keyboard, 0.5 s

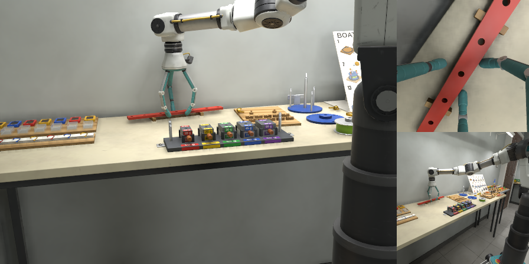R -85 322 1417, 0 100 -1, 35 -1 -94, 58, tips 0 -35 200, 30 18 200, -31 18 199. Base. Camera 342, -1 27 96, 100 3 0

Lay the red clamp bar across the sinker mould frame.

> x11 thumb 0 19 -3
